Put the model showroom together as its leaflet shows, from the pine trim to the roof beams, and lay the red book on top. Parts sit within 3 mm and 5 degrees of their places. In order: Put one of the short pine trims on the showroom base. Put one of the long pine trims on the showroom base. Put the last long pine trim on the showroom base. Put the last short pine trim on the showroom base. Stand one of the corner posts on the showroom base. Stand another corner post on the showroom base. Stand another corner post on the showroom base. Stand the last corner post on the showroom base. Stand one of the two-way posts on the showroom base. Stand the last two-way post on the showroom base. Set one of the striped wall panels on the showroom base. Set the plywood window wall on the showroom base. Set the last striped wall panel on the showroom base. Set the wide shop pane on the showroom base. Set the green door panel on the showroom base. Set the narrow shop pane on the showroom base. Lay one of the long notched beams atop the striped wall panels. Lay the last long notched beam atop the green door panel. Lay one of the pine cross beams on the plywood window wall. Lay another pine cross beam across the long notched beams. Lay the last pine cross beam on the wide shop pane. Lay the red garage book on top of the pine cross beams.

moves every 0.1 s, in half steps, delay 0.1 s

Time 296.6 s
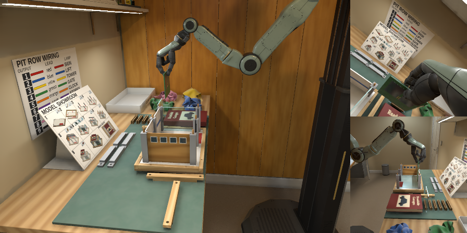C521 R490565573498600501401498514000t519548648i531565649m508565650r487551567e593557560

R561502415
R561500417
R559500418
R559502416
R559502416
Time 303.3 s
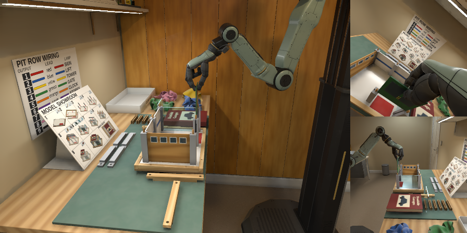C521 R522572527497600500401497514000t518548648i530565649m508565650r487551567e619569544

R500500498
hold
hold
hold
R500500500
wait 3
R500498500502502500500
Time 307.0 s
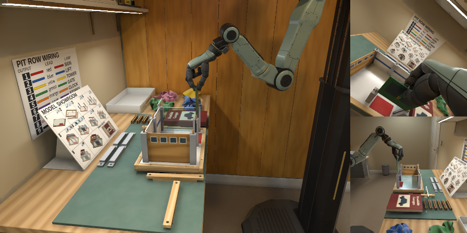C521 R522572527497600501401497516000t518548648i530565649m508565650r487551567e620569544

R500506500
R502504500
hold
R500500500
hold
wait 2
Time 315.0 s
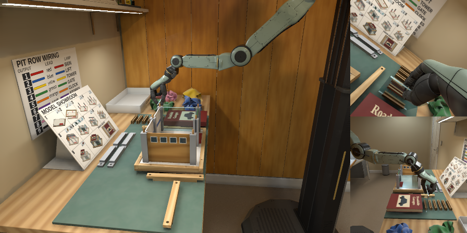C521 R474612604505600499401505515000t520547648i530565650m508565650r487548577e583545576

R500456500t503524490i498489495m499488494r500500497
R502462500i498488495r500500497
R502474500r500500497
hold
R498498500r500501497
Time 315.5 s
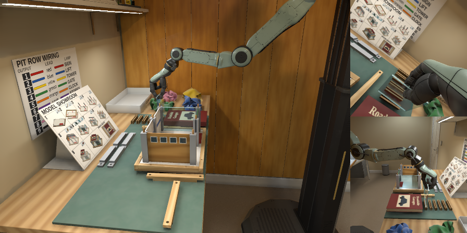C521 R474603604505600500401505515000t520548648i530566650m508565650r487549572e583546576

hold
Rr500501497
hold
Rr500501498
hold
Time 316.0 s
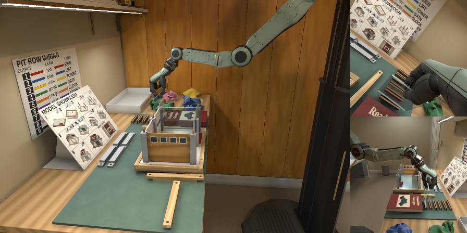C521 R474603604505600499401505515000t520548648i530566650m508565650r487550568e583545576

Rr499502499
R500490500
R500474500
R500458500
R502444500
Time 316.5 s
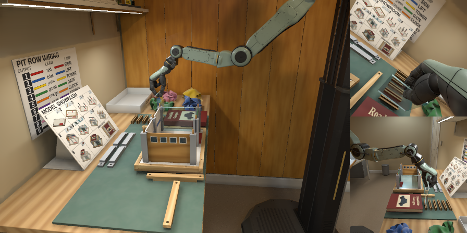C521 R474598604505600499401505515000t520548648i530566650m508565650r486552567e583545576

R500438500
R500436500
R500440500
R500452500
R500470500
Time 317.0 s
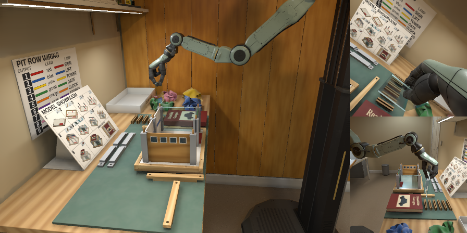C521 R474582604505600500401505515000t520548648i530566650m508565650r486552567e581543576

R500486500
hold
hold
R505492484
R513482463
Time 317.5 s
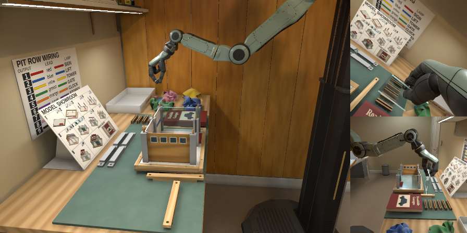C521 R474580603505600499401505515000t520548648i530566650m508565650r486552567e581543576

R524474439500498502500
R529466421
R534464411
R534466407500500500500
R534468403500498502500
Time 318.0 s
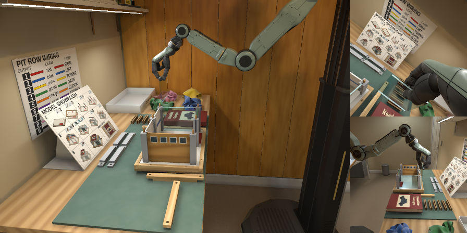C521 R482571582503600500401503514000t520548648i530566650m508565650r486552567e587551566

R534472403
R536478402500498500500
R536484400
R536492398500500500500
R538498398500500500500
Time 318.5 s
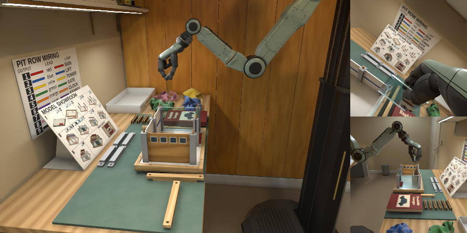C521 R492566555500600501401500513000t520548648i530566650m508565650r486552567e593557553

R538498400500498500500
R536500398500498500500
R536500400500498502500t502523490m499487493
R536500400
R536498400
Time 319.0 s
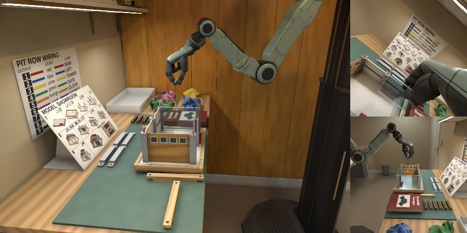C521 R503566527498600501401498512000t519548648i530566650m507565650r486552567e601561541

R536500400500498500500
R538500400502498502500
R538500400
R536502404
R532506413500498502500
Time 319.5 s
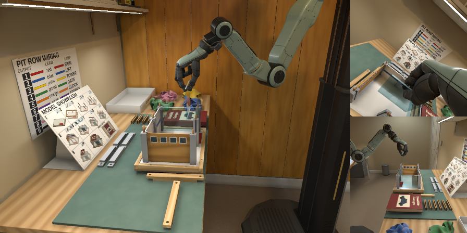C521 R513566500497600503401497511000t519548648i530566650m507565650r486552567e606562530

R523514433
R516522455
R509524478
R504520494
R500512500
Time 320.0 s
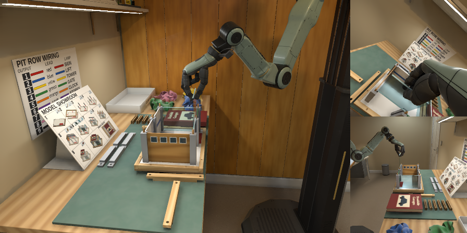C521 R517571488496600503401496511000t519548648i530566650m507565650r486552567e610563527

hold
R500498500
hold
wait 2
R498502500498500500500
R498504500
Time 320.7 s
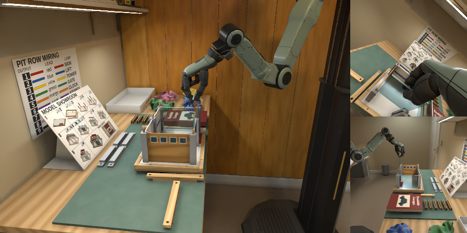C521 R517572488496600502401496511000t519548648i530566650m507565650r486552567e610563527

hold
hold
hold
hold
hold
R500500502t501523491
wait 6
R500500500500502500500
hold
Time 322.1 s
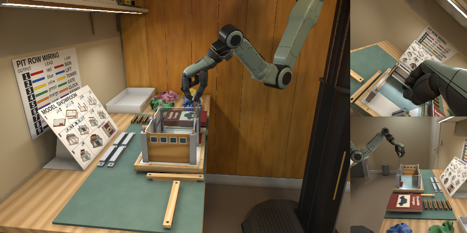C521 R517573489496600502401496511000t519548648i530565650m507565650r486552567e611563527

hold
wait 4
R500502500
R500504500
R500506500
R500504500
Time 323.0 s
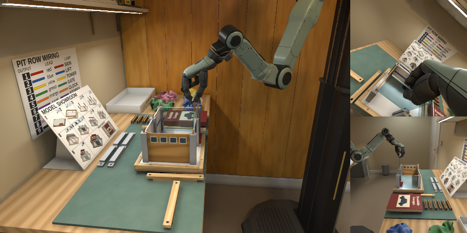C521 R517573488496600502401496512000t519548648i530565650m507565650r486552567e611563528

R500502500
hold
hold
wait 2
R500512502
R500528502
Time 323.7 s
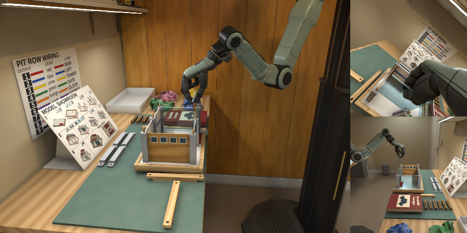C521 R517575489496600502401496511000t519548648i530565650m507565650r486552567e611563528

R502542500500500502500
R502552500
R502556500
R502558500
R500558500
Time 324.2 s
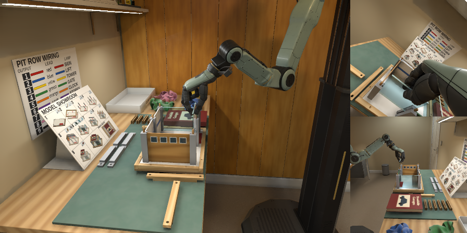C521 R517589488496600502401496512000t519548648i530565650m507565650r486552567e617566531

R500556500
R502554500
R502548500500500502500
R502538500
R502526500
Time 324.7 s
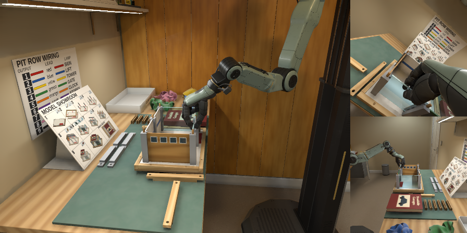C521 R517603488495600502401495512000t519548648i530565650m507565650r486552567e620568533

R500516500
R500510500t501517493i498491496m500490495
R500504500t500506498i499497499m500497499
Rt500499500i500501500m500501500
hold
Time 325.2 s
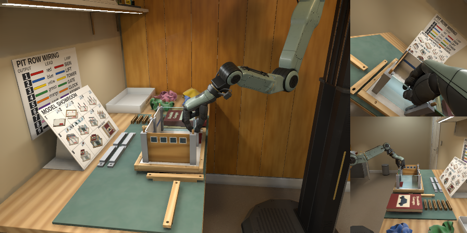C521 R517606488495600502401495512000t519546648i530566650m507566650r486552567e621568534

R500502500i500501500m500501500
Rt500499500i500501500m500501500
Rt500497500i500503500m500503500
Rt500493500i500507500m500507500r500498503
Ri500506500r501497507
Ri501503500m501504500r501497509
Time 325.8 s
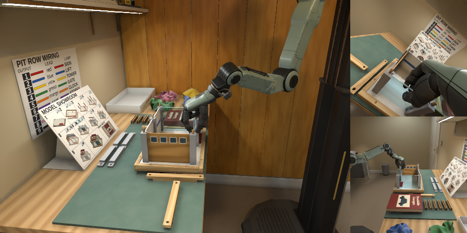C521 R517606488495600502401495512014t519540648i530573650m507573650r486550570e621568534

Rr501498507
Rr500500505
R500496500r500500503
R500482500
R500468500r500500501
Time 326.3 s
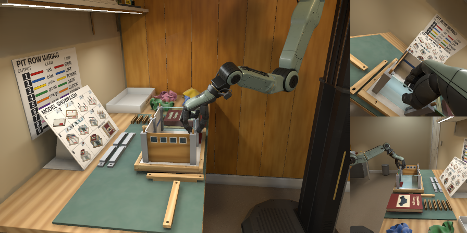C521 R517604488495600502401495511016t519539648i531573650m508574650r487548579e621568534

R500460500
R500464500
R500478500
hold
hold
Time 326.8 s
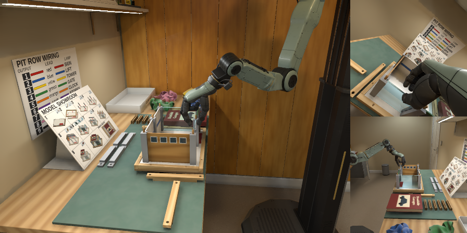C521 R517597488495600502401495511016t519539648i531573650m508574650r487548579e619567533

hold
R492486506t500496500i500504500m500504500
R483470513t500494500i500506500m500506500
R467454521
R453450530500500498500
R442462540
